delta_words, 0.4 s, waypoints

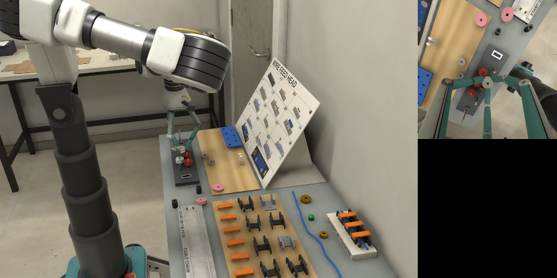R -122 631 1085, 0 100 -1, -99 0 -12, 21, tips 0 -16 198, 15 9 199, -15 9 199. Camera 715, -3 49 87, 100 5 0

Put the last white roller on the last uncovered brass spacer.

R left 15 down 23 away 53 tipaway 0 close 14t500512496i484490494m516490494
